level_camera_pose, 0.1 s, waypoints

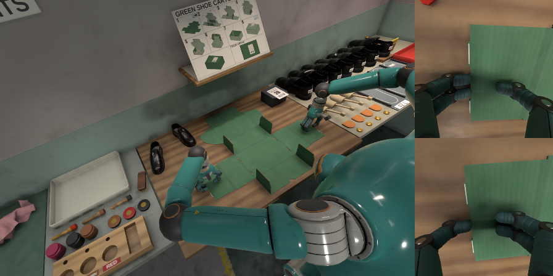R 453 821 832, -8 100 -6, -87 -10 -49, 34, tips 0 -26 130, 12 24 131, -12 25 131. L -100 821 524, 9 99 4, 87 -10 49, 34, tips 0 26 130, 12 -25 130, -12 -25 131. Base. Camera 824, -10 70 71, 99 14 0
R613705458492600494413490451034t500500500i500500500m500500500 L475705381509599504587490549034t500500500i500500500m500500500 B500500500

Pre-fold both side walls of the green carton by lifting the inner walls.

R611698455492600494414490450012t500512493i500491496m500489495 L478698383510599505586489549014t500493497i500506498m500506498 B501500500
